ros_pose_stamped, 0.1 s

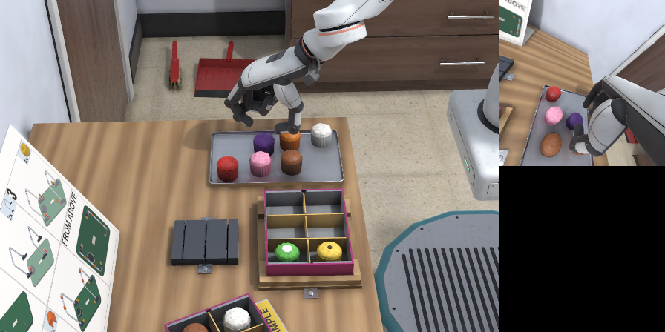R 600 53 63, 3 5 -100, 92 -38 1, 28, tips 24 33 155, 23 101 157, 9 62 106, -14 57 94, -31 56 85. Camera 620 1340 1051, 1 -76 -64, -100 1 -2
pose: {position: {x: 0.5995, y: 0.0526, z: 0.0635}, orientation: {x: -0.831, y: -0.556, z: -0.027, w: 0.009}}
gripper: {position: 0.0276}
thumb: {thumb_x: 0.0237, thumb_y: 0.0326, thumb_z: 0.1548}
index: {index_x: 0.0233, index_y: 0.1008, index_z: 0.1568}
middle: {middle_x: 0.0091, middle_y: 0.0623, middle_z: 0.1056}
ring: {ring_x: -0.0140, ring_y: 0.0572, ring_z: 0.0941}
little: {little_x: -0.0306, little_y: 0.0558, little_z: 0.0846}

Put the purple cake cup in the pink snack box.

pose: {position: {x: 0.6005, y: 0.0485, z: 0.0577}, orientation: {x: -0.832, y: -0.554, z: -0.026, w: 0.004}}
gripper: {position: 0.0278}
thumb: {thumb_x: 0.0237, thumb_y: 0.0324, thumb_z: 0.1548}
middle: {middle_x: 0.0091, middle_y: 0.0623, middle_z: 0.1057}
little: {little_x: -0.0304, little_y: 0.0558, little_z: 0.0847}
